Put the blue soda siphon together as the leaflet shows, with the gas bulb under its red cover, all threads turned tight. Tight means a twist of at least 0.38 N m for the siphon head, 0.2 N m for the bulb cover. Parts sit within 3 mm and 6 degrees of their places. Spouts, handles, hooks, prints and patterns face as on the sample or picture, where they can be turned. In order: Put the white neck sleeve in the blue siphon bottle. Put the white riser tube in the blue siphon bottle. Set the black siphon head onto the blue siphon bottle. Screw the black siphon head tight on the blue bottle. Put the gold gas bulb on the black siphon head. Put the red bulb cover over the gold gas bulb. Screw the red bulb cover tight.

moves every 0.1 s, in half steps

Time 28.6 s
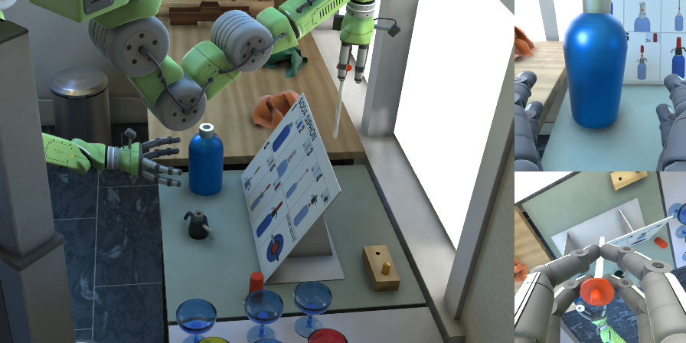C536 R561698624501600500479500402000t518494646i518507646m482508646r482486646e500662585 L461790663599508511511500401126t518574647i518426647m482426647r482574647e370730610

R422502580501472502500
R421506578501472502500
R419508577501472502500
R417512573500474500500t500502499
R415512570500474500500
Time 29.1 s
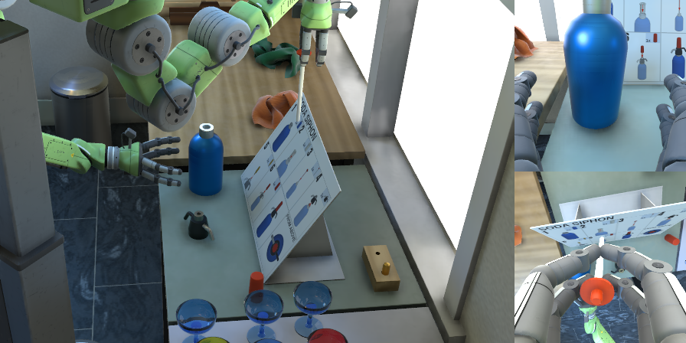C536 R540701645501600500503500400000t518494646i518507646m482508646r482486646e490664592 L461790663599508511511500401126t518574647i518426647m482426647r482574647e370730610

R413516564501474502500i500497499
R410520559501472502500
R408524553501472502500
R406528547500472500500
R404530541500474500500
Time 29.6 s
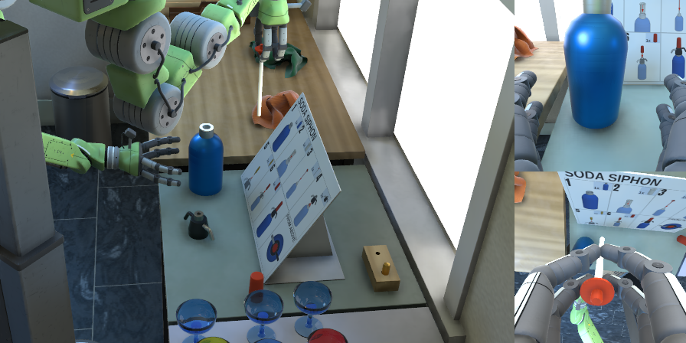C536 R516707659501600500528499404000t518494646i518507646m482508646r482486646e478669597 L461790663599508511511500401126t518574647i518426647m482426647r482574647e370730610

R401534536501474502500
R400538532501472502500
R403538529501472502500
R411534526500476500500
R425530522500480500500
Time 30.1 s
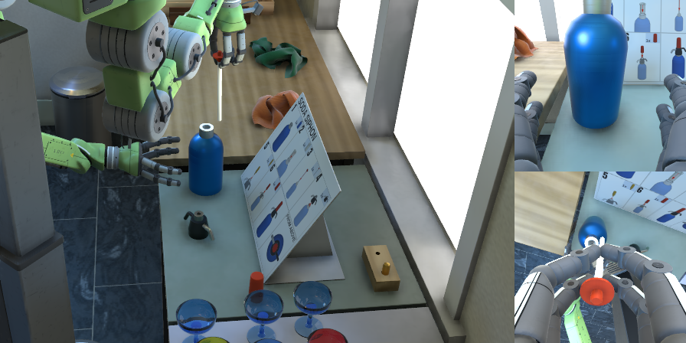C536 R491717667501600500550499413000t518494646i518507646m482508646r482486646e467677598 L461790663599508511511500401126t518574647i518426647m482426647r482574647e370730611

R444524515501484502500
R467516509501490502500
R484510502
hold
hold
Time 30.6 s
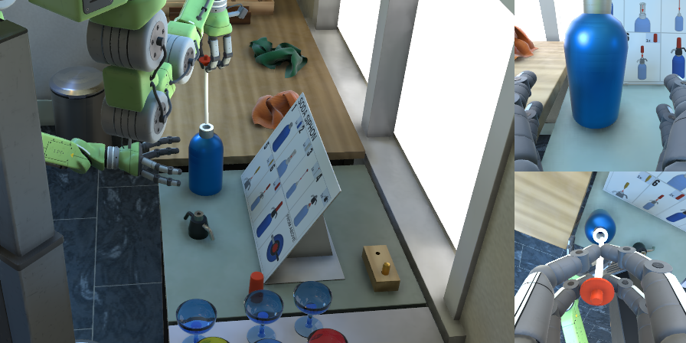C536 R485720669500600500555500416000t518494646i518507646m482508646r482486646e464680598 L461790663599508511511500401126t518574647i518426647m482426647r482574647e370730611

Ri500496498
hold
Rt500503499
R500498497
R502498496t500502499
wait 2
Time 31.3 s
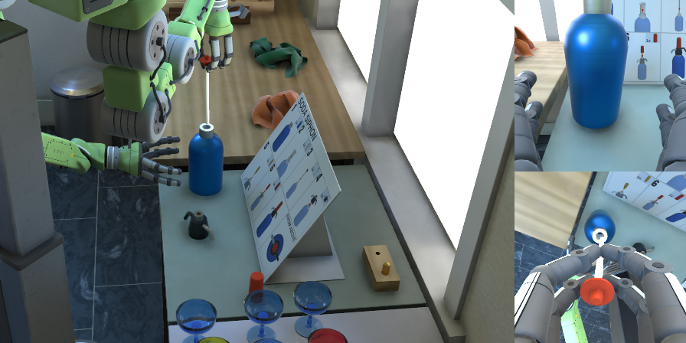C536 R485720669500600500555500416000t518494646i518507646m482508646r482486646e464680598 L461790663599508511511500401126t518574647i518426647m482426647r482574647e370730611

hold
R497508502
R495516506
R495522503
R497526500
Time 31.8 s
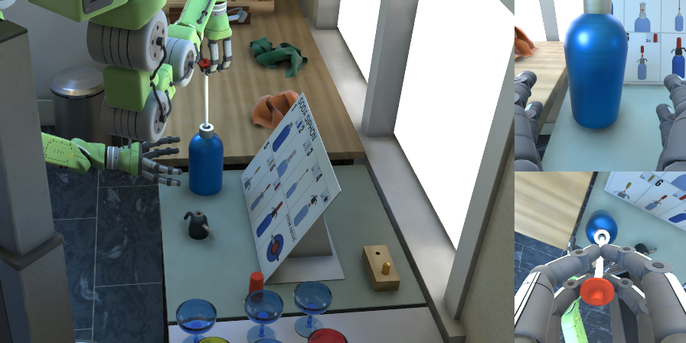C536 R484724670500600500555500416000t518494646i518507646m482508646r482486646e464682599 L461790663599508511511500401126t518574647i518426647m482426647r482574647e370730611

R500538497
R501548494
R503566493
R503580493
R503588493
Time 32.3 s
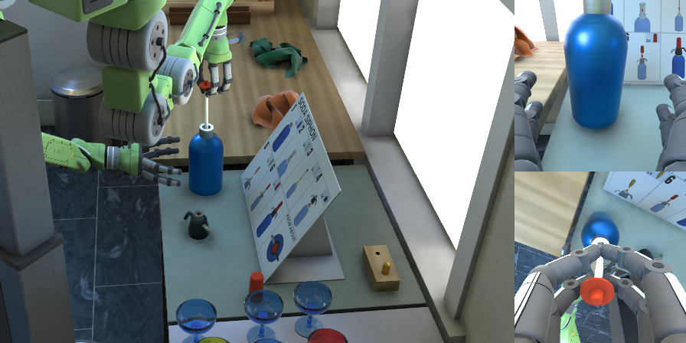C536 R485740669500600500555500416000t518494646i518507646m482508646r482486646e463692597 L461790663599508511511500401126t518574647i518426647m482426647r482574647e370730611

R501586494
R501578494
R501564494
R502548496
R500532497
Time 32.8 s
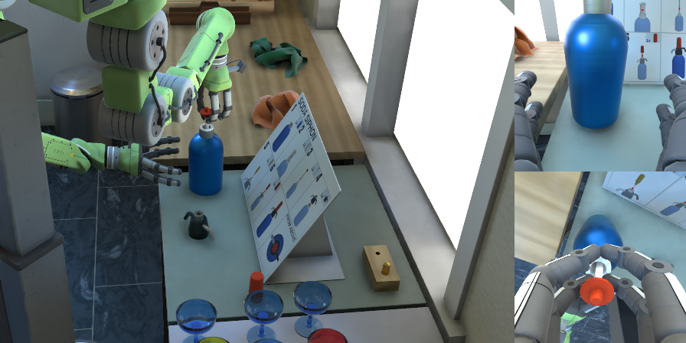C536 R486758669500600500555500416000t518494646i518507646m482508646r482486646e463702595 L461790663599508511511500401126t518574647i518426647m482426647r482574647e370730611

R500520497
R499516496
hold
R499502498
hold
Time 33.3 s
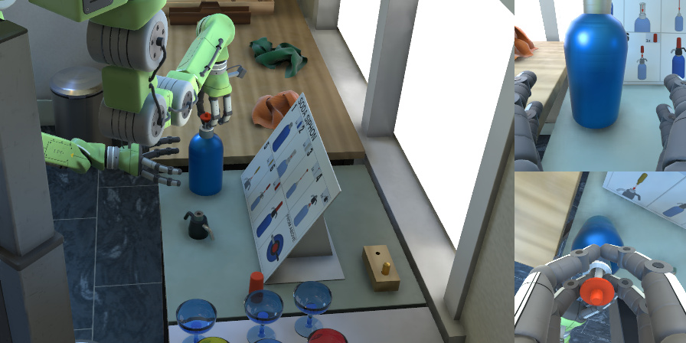C536 R486761668500600500555500416000t518494646i518507646m482508646r482486646e463703595 L461790663599508511511500401126t518574647i518426647m482426647r482574647e370730611

hold
Ri500497499m500496499r500504499
Rt500495500i500504500m500503500r500499499
Rt500483501i500516501m500515501r500489500
Rt500476500i500523500m500522500r500483500
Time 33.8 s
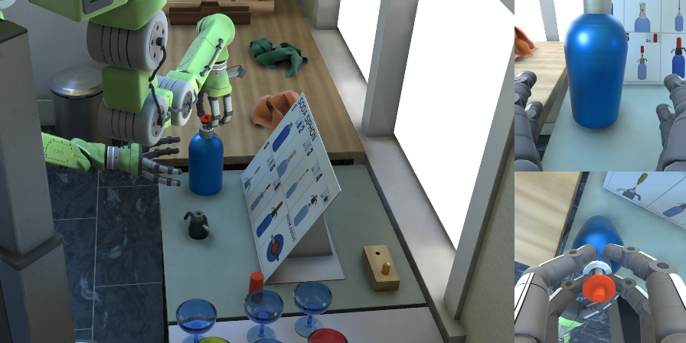C536 R486761668500600500555500416015t518484647i518515646m482516647r482481646e463703595 L461790663599508511511500401126t518574647i518426647m482426647r482574647e370730611

Rt500480500i500521500m500520500r500484500
Ri500513500r500490500
Rt500496500
hold
hold
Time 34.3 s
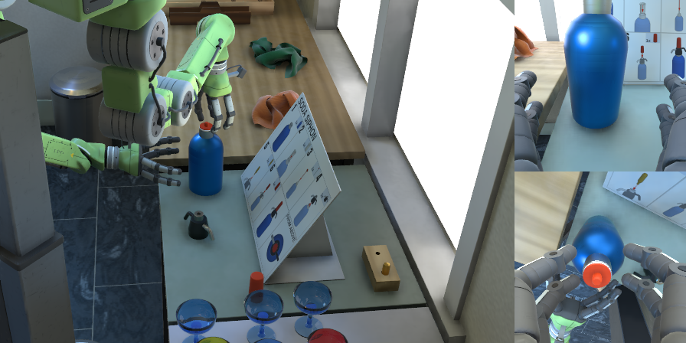C536 R486761668500600500555500416048t518468646i518532647m482532647r482468646e463703595 L461790663599508511511500401126t518574647i518426647m482426647r482574647e370730611

hold
hold
hold
hold
hold
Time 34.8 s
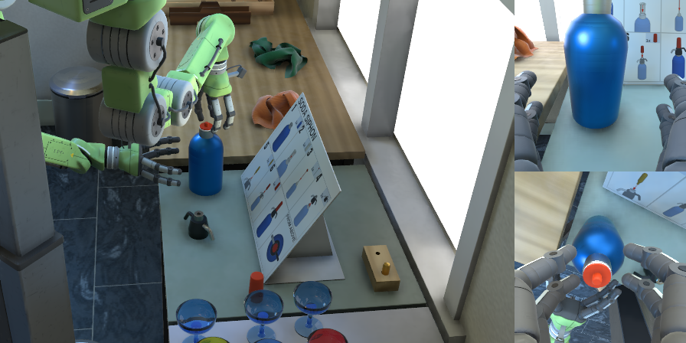C536 R486761668500600500555500416048t518468647i518532647m482532647r482468646e463703595 L461790663599508511511500401126t518574647i518426647m482426647r482574647e370730611

hold
hold
R500496497
R500484497
R500470493
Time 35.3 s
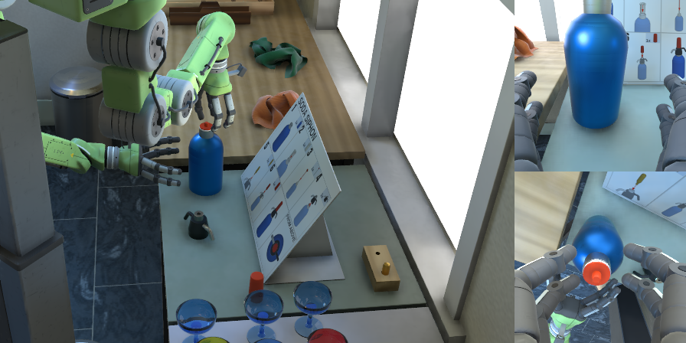C536 R486759668500600500555500416048t518468647i518532647m482532647r482468646e463703595 L461790663599508511511500401126t518574647i518426647m482426647r482574647e370730611

R503464476500498500500
R505468452
R508488421498496501500
R508510401500494500500
R499534395
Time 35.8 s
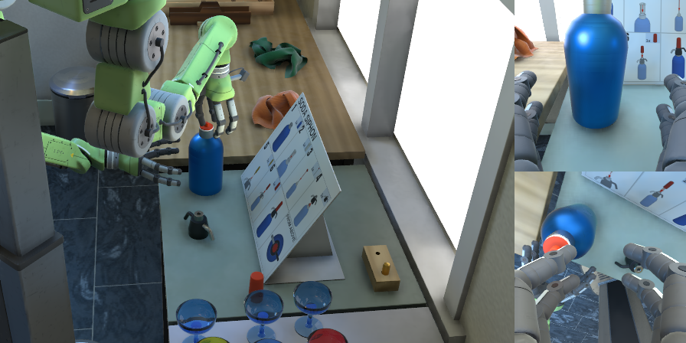C536 R488756651500600501558501418048t518468646i518532647m482532647r482468646e461704582 L461790663599508511511500401126t518574647i518426647m482426647r482574647e370730611

R491552401498496501500
R483568409497496500500
R478574417497494500500
R473578421
R475578422500496500500
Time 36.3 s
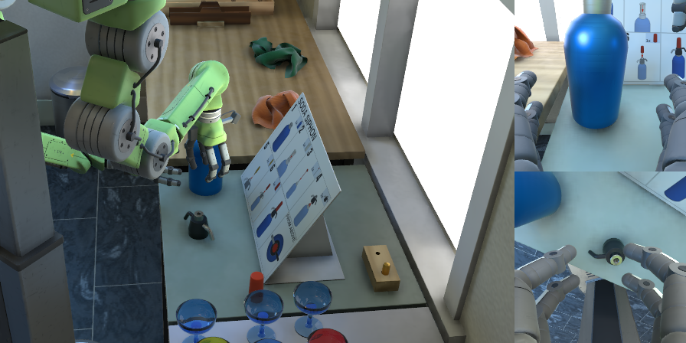C536 R484772631500600500561500420048t518468646i518532647m482532647r482468646e453712560 L461790663599508511511500401126t518574647i518426647m482426647r482574647e370730611

R475572430500496500500
R479564439500496500500
R487550460
R492536479500498500500
R497518492
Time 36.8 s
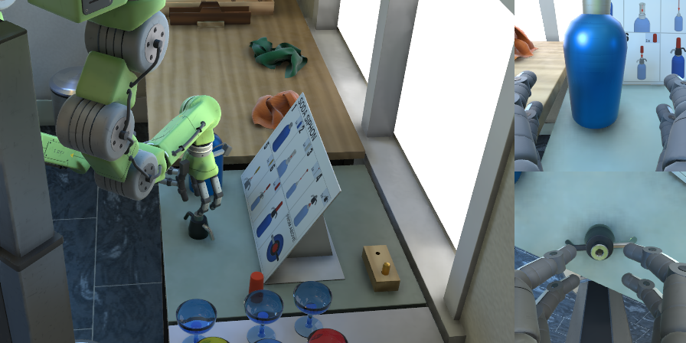C536 R480787618500600500563500422048t518468647i518532647m482532647r482468646e448716548 L461790663599508511511500401126t518574647i518426647m482426647r482574647e370730611

R499506498
hold
hold
R498510501500498500500 L510500500t500497500i500503500m500503500r500497500
R498524501500494500500 L525502504t500492500i500508500m500508500r500491500
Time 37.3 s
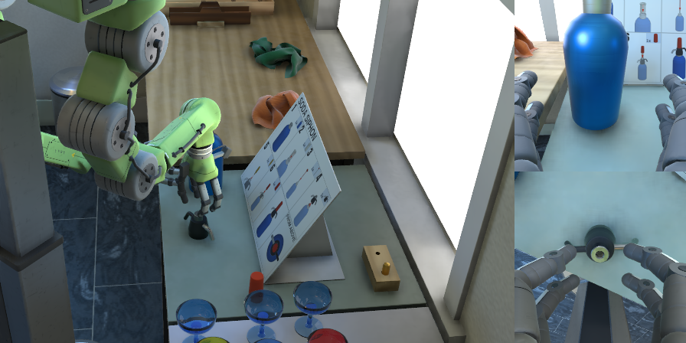C536 R479790618500600500564500423048t518468646i518532647m482532647r482468646e448716548 L463790663599508511511500401126t518572647i518428647m482428647r482572647e370730611

R500542500 L546504509t500494501i500506502m500506502r500494502
R501556502502496499500 L560504512t500484504i500525505m500525505r500475505
R500556500 L567504511t500499499i500502499m500502499r500498499
R499548498 L565506508t500501499
R499534498 L548504505500500503500t500504497i500492496m500492496r500508496
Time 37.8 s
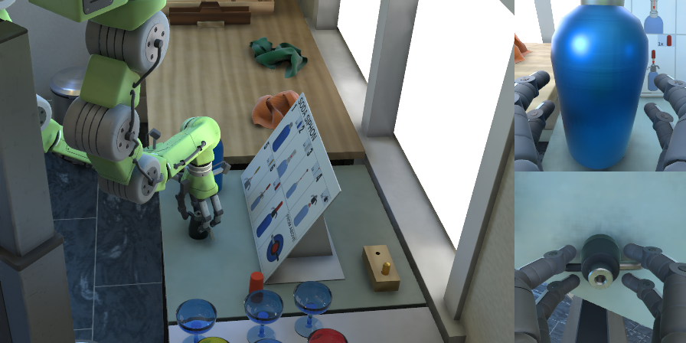C536 R480803618500600500566500425048t518468647i518532647m482532647r482468646e449720550 L478792666599508511511500401111t518565647i518437647m482437647r482562647e379730621

R499524498 L531502502t500491501i500513501m500513501r500487501
R499510498 Lt500475502i500536501m500536501r500464501
L503498498t500501499i500497499m500497499r500503499
Li500486498m500487498r500514498
Lt500515497i500483497m500484497r500516497
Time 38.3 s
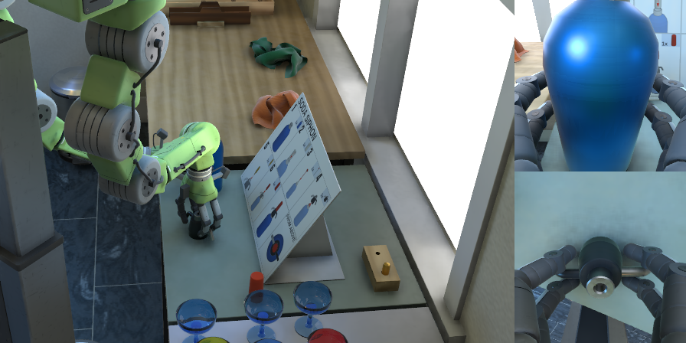C536 R479805618500600500566500425048t518468646i518532647m482532647r482468646e449721550 L481792667599509511511500401100t518559647i518443648m482442648r482557648e382729623

Lt500506499i500492498m500492498r500508498
Lt500501500i500498499m500498499r500502499
Li500501500m500501500r500499500
L497498500
hold
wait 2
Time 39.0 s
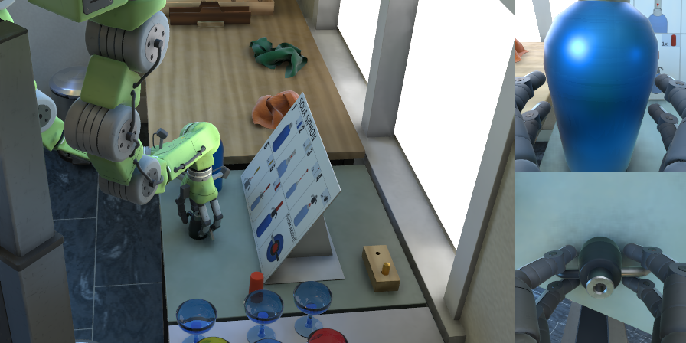C536 R480805618500600500566500425048t518468647i518532647m482532647r482468646e449721550 L481792667599509511511500401112t518564646i518436646m482435646r482564646e381729623

Rt500505500i500495500m500494500r500505500 Lt500495500i500507500m500507500r500493500
Rt500511500i500489500m500489500r500511500 Lt500489500i500512500m500512500r500488500
Rt500503499i500495499m500495499r500505499 Lt500489500i500513500m500513500r500487500
Rt500511497i500484496m500484496r500516496 Lt500492500i500512500m500512500r500488500
Rt501500500i500497500m500499500r500502500 Lt500495500i500506500m500506500r500494500
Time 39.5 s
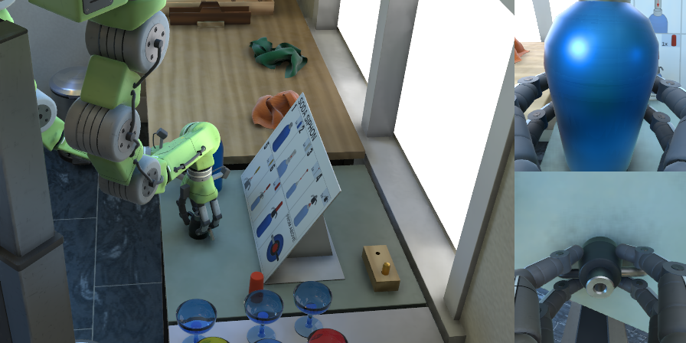C536 R480805618500600500566500425030t518477645i518522645m482522646r482477645e449721550 L481792667599509511511500401088t518552646i518448646m482447646r482552646e382729623

Ri500499500m500498500 L499498498t500496500i500500501m500500501r500499500
Rt500508498i500487496m500487496r500513496 Lt500503501i500507501m500508501r500493501
Rt499518494i500475490m500475490r500526490 Lt500493501i500522499m500523499r500478499
Rt499521491i500470486m500470486r500531486 Lt500483500i500536495m500537496r500466496
Rm500471487 Lt500478499i500538494m500539494r500460494
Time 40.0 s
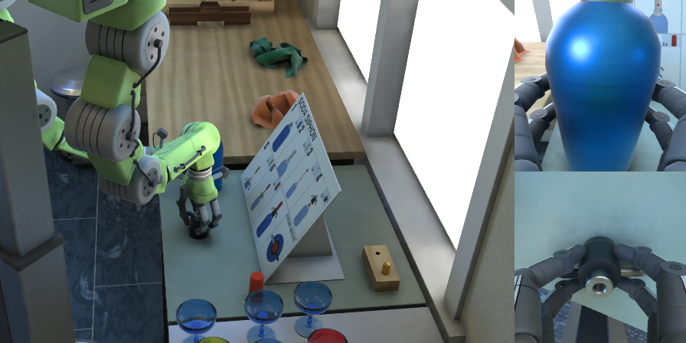C536 R480805618500600500566500425027t519479646i518522646m482521646r482478646e449721550 L481792667599509511511500401084t518551647i518451646m482450646r482551646e382729623

Rt500518492
hold
hold
R499486498
R497466500500498500500
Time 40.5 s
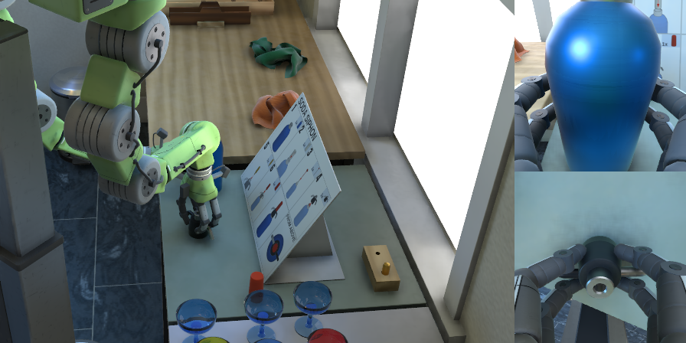C536 R479804618500600500566500425027t519479645i518522646m482521646r482478646e449720550 L481792667599509511511500401083t518551647i518451646m482450646r482551646e381729623

R499440506500488500500
R500420510500476500500e501472502 Le500502500
R501406522500466500500
R500400534500462500500
R503402552500462500500
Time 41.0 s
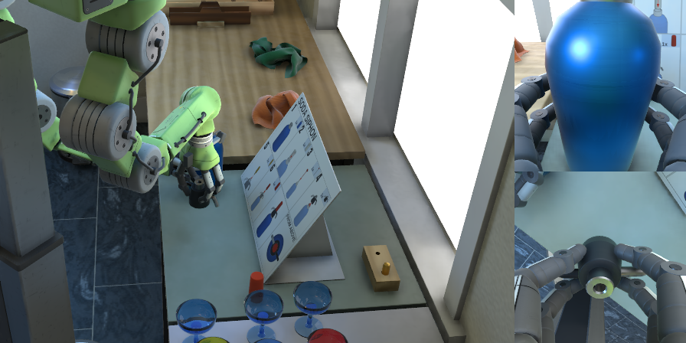C536 R480781624500600501583500444027t519479645i518522646m482521646r482478646e450714551 L481792667599509511511500401083t518551647i518451646m482450646r482551646e381730623

R502408562498462501500
R501410570498462501500
R502414572500462500500
R500416573500462500500
R502418575500462500500
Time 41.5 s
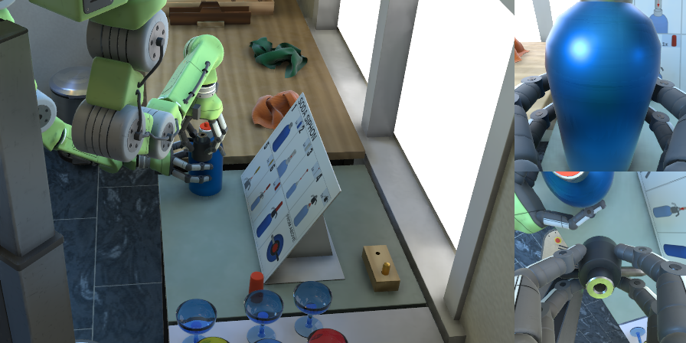C536 R480761640500600500596500472027t519479645i518522646m482521646r482478646e455706568 L481792667599509511511500401083t518551647i518451646m482450646r482551646e381730623

R502420579500462500500
R505430580500462500500
R506452581502466499500
R505474577503470500500
R504494558503478500500
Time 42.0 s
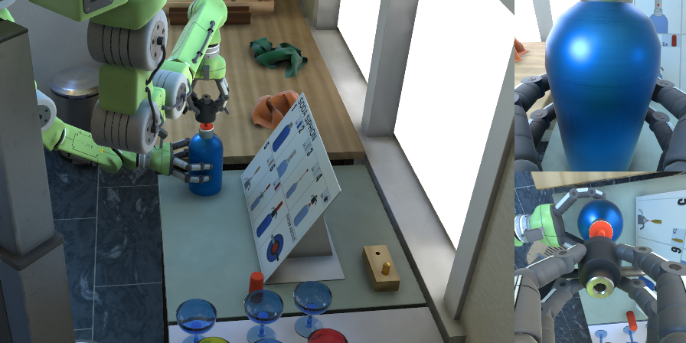C536 R481746664500600500600500506027t519479645i518522646m482521646r482478646e460696588 L481792667599509511511500401083t518551647i518451646m482450646r482551646e381730623

R504504537502486499500
R500506514502494499500
hold
hold
hold
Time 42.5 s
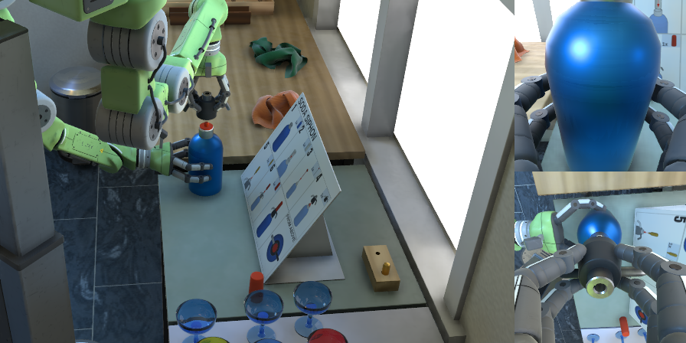C536 R481747667500600500599500510027t519479645i518522646m482521646r482478646e461695593 L481792667599509511511500401083t518551647i518451646m482450646r482551646e381730623

R501508494500496500500
R500516493500494500500
R500522493500492500500
R499524496500492500500
R499526496500490500500
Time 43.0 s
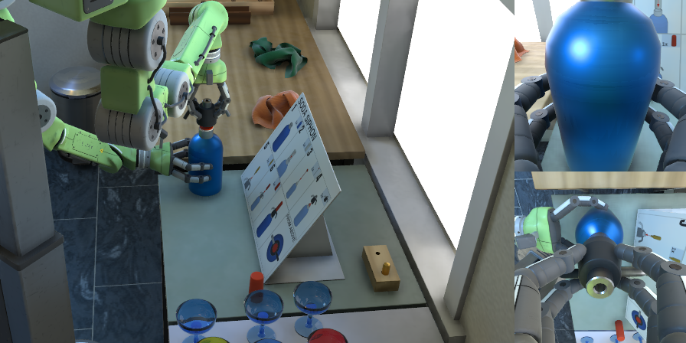C536 R481753666500600500599500516027t519479645i518522646m482521646r482478646e461697592 L481792667599509511511500401083t518551647i518451646m482450646r482551646e381730623

R498524497500490500500
R498522497t499517493i501470486m501471486
R499520498502496499500
R499516498
R500514497
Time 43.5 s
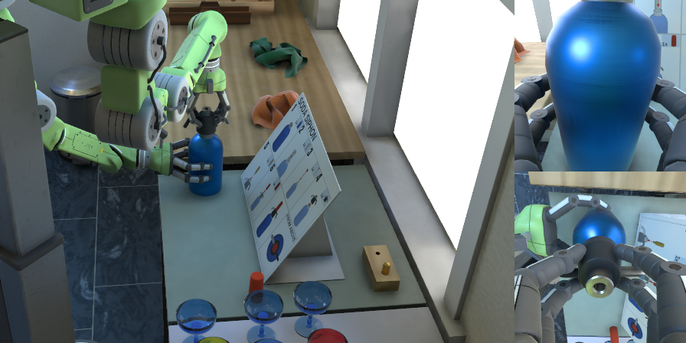C536 R481758666501600500598499521027t519479645i518521646m482521645r482478646e461699592 L481792667599509511511500401083t518551647i518451646m482450646r482551646e381730623

R500508497
hold
R500508497501500502500
hold
hold
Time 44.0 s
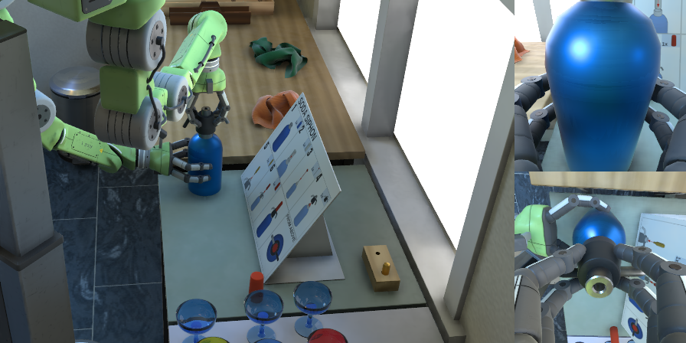C536 R481758667500600500598500521027t520479645i518521646m482521645r482478646e461699592 L481792667599509511511500401083t518551647i518451646m482450646r482551646e381730623

R501508494501526502500
R501508494501556502500
R499508496500584500500
R499508496500602500500
R499508496503612500500
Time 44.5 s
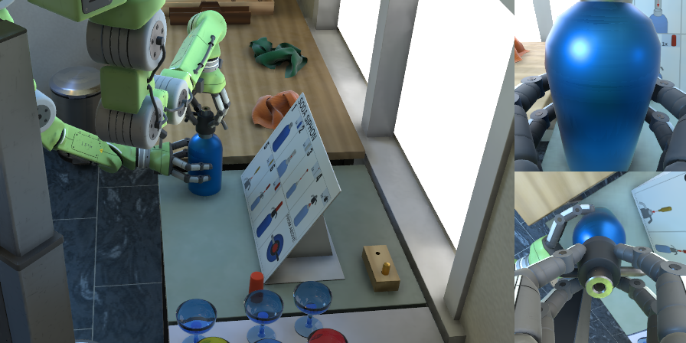C536 R481758666500600500591499459027t520479645i518521646m482521645r482478646e461701592 L481792667599509511511500401083t518551647i518451646m482450646r482551646e381730623

R499508496503614500500
R499506496501614502500
R499506496500614500500
R498506497500614500500
R498506497502612499500
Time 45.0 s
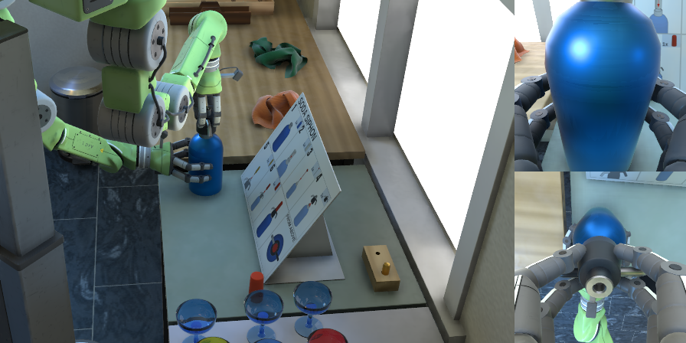C536 R481758666500600499513499401027t520479645i518522646m482521645r482478646e461705593 L481792667599509511511500401083t518551647i518451646m482450646r482551646e381730623

R498506497502614499500
R499506498502614499500
R499506498500612500500
R499506498500612500500
R498504501502614499500
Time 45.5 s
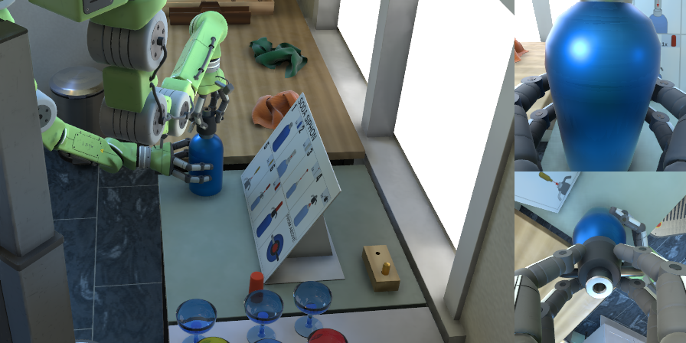C536 R481758666499600500431499428027t520479645i518522646m482521645r482478646e461709593 L481792667599509511511500401083t518551647i518451646m482450646r482551646e381730623

R500504500500614497500
R500504500499614498500
R500504500500614500500
R502504499500614500500
R502504499499612498500
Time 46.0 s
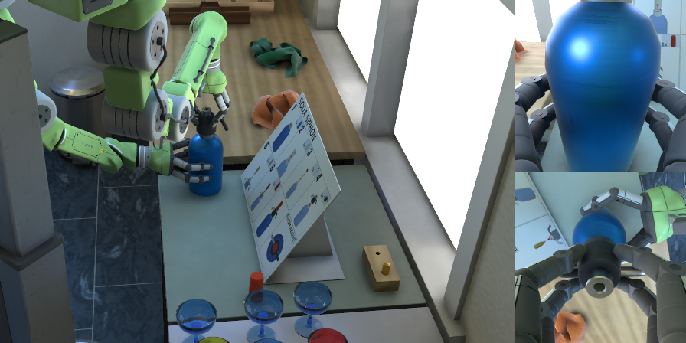C536 R481759667499600500405499531027t520479645i518521646m482521645r482478646e462713594 L481792667599509511511499401083t518551647i518451646m482450646r482551646e381730623

R502504499499612498500
R500504497500612500500
R500504497500614500500
R502504496498614501500
R503502498498614501500
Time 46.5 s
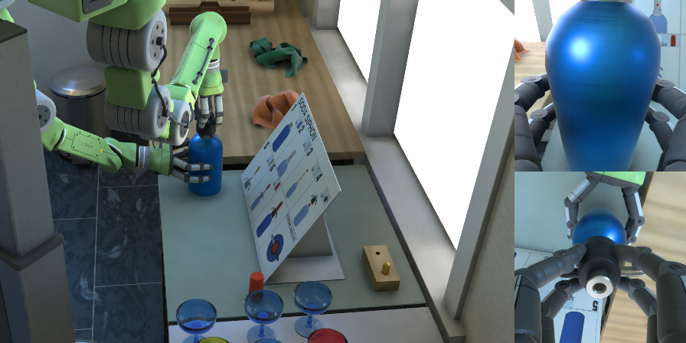C536 R481759667500600501466499594027t520479645i518521646m482521645r482478646e462715594 L481792667599509511511500401083t518551647i518451646m482450646r482551646e381730623

R503502498500612500500
R500502497500612500500
R499502496498614501500
R499502496498614501500
R501502494500610500500
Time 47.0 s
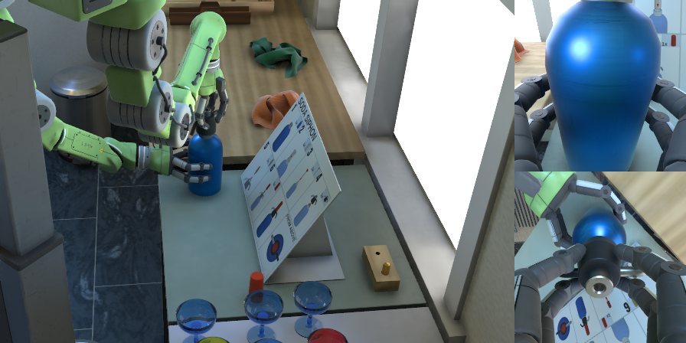C536 R481759667500600500569500573027t520479645i518521646m482520645r482478646e462718595 L481792667599509511511500401083t518551647i518451646m482450646r482551646e381730623

R499502496501594502500
R500502497501574502500
R500502497500544500500
hold
hold
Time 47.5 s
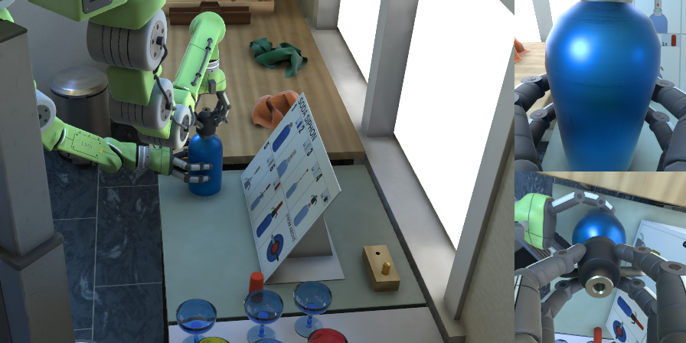C536 R481759667501600500593500536027t520479645i518521646m482520645r482478646e462719595 L481792667599509511511500401083t518551647i518451646m482450646r482551646e381730623

hold
Rt499516494i500474489m500475489r500526489
R502500496t499506498i500488496m500489496r500513496
Rt499494500i500504500m500505500r500497500
Rt499489501i500511501m500511501r500490501
Rt499489501i500512501m500513501r500489501
R499496496t499491501i500510501r500490501
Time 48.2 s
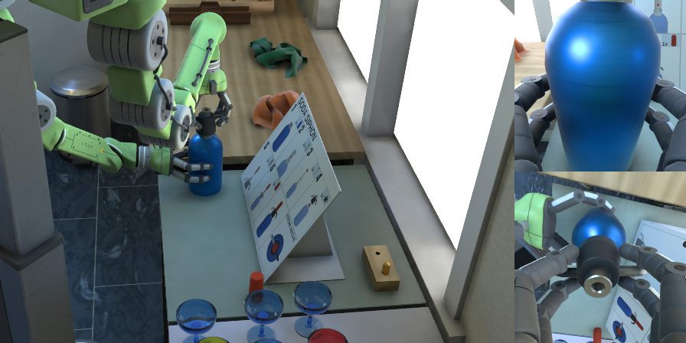C536 R482759666500600500593500536040t519471646i518527646m482526646r482473646e462719595 L481792667599509511511500401083t518551647i518451646m482450646r482551646e381730623

R498484497t500498500i500503500m500504500r500497500
R499472498t500501500
R497464500500492500500m500499500
R497462500500482500500r500501500
R497474500500462500500
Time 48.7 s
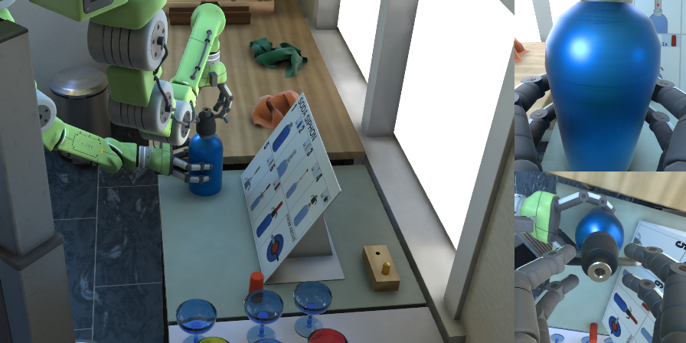C536 R481752666500600500591500542049t518468646i518533646m482532646r482467646e462716596 L481792667599509511511500401083t518551647i518451646m482450646r482551646e381730623

R499490498500440500500
R500498497500416500500
R500498497500398500500
R500498497500388500500e499480496 Le501502502
R498498497500386500500
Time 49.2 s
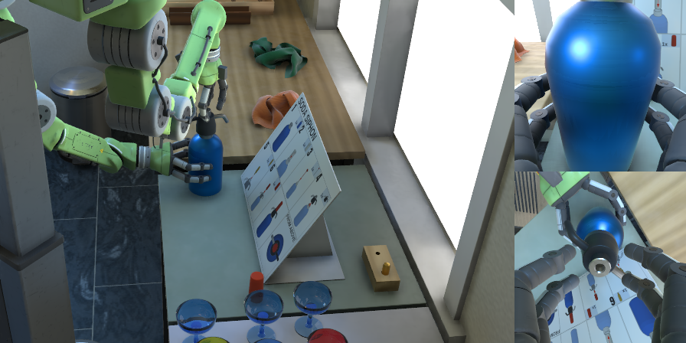C536 R481751667500600500546500589049t518468646i518533646m482532646r482468646e462713596 L481792667599509511511500401083t518551647i518451646m482450646r482551646e381730623

R498498497500386500500
R499500498500386500500
R499500498500388500500
R500498497500388500500
R499498498500386500500
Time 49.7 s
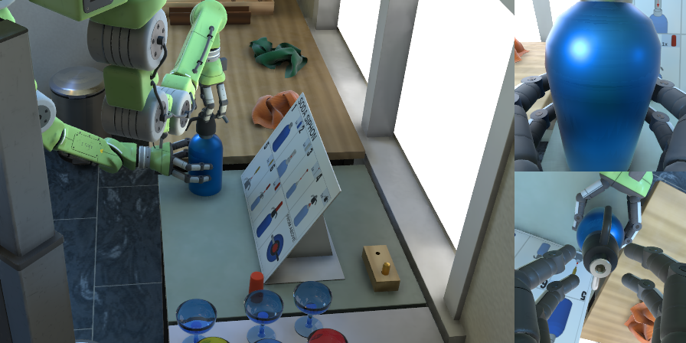C536 R481751666499600500439500579049t518468646i518533646m482532646r482468646e462709595 L481792667599509511511500401083t518551647i518451646m482450646r482551646e381730623

R499498498500386500500
R499498498502388499500
R500498497502388499500
R500500497500386500500
R499500498500386500500
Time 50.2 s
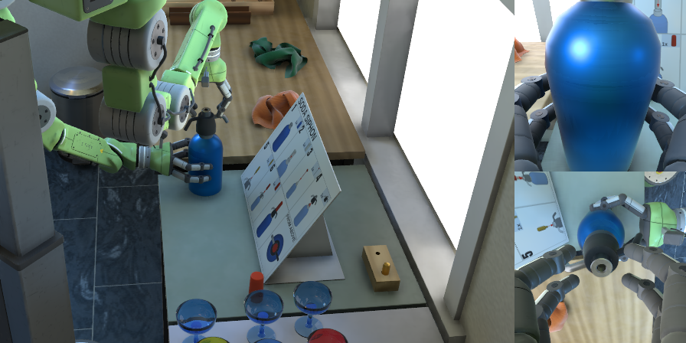C536 R481751667500600500401500489049t518468646i518533646m482532646r482468646e462705594 L481792667599509511511500401083t518551647i518451646m482450646r482551646e381730623

R498498497500388500500e498476497 Le501502502
R498498497500388500500
R498498497500388500500
R499498498502386499500
R500498497502386499500
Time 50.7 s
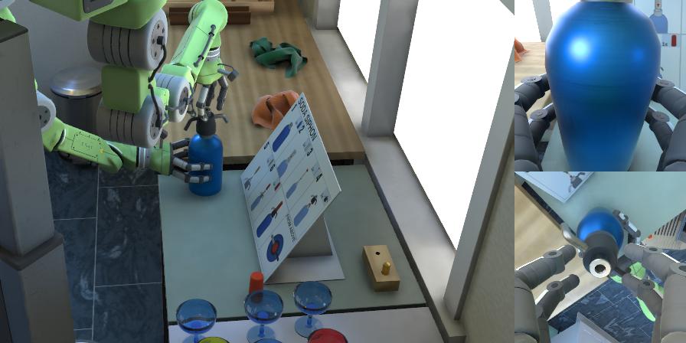C536 R481751667500600499449499414049t518468646i518533646m482532646r482468646e461700593 L481792667599509511511500401083t518551647i518451646m482450646r482551646e381730622

R500500497500388500500
R499498498500388500500
R499498498500386500500
R499498498500386500500
R500498497500386500500
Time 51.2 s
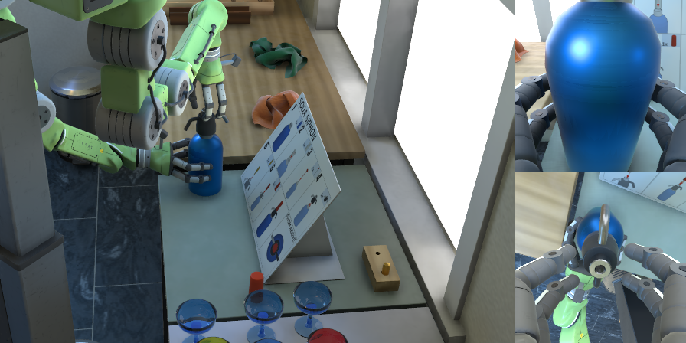C536 R481751667500600500547499412049t518468646i518533646m482532646r482468646e461696593 L481792667599509511511500401083t518551647i518451646m482450646r482551646e381730622

R500498497502388499500
R500498497502388499500
R498498497500386500500
R498500497498388501500
R499500498500404500500
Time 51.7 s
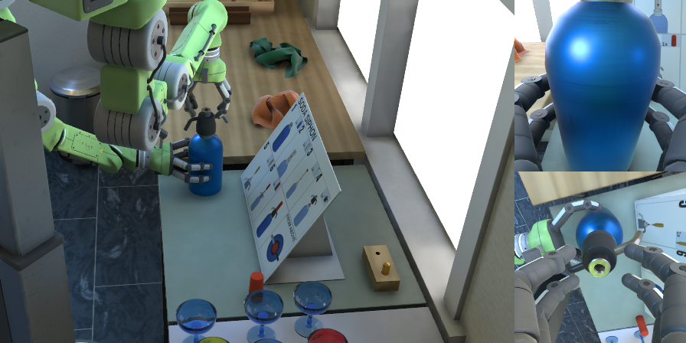C536 R481751666500600500600500494049t518468646i518533646m482532646r482468646e461692592 L481792667599509511511500401083t518551647i518451646m482450646r482551646e381730622

R499500498501426502500e501484502
R499516498500454500500
R500530497500478500500
R499538496
R500530497
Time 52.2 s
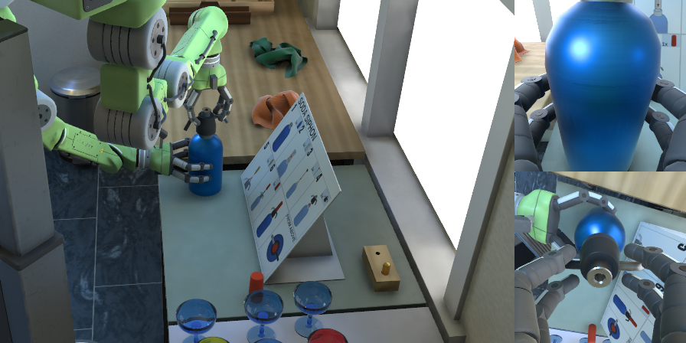C536 R481757666500600500591500541049t518468646i518533646m482532646r482468646e461692592 L481792667599509511511500401083t518551647i518451646m482450646r482551646e381729623

R499516498
R499504498
hold
hold
Rt500505500i500495500m500495500r500505500
Rt500511500i500489500m500489500r500511500
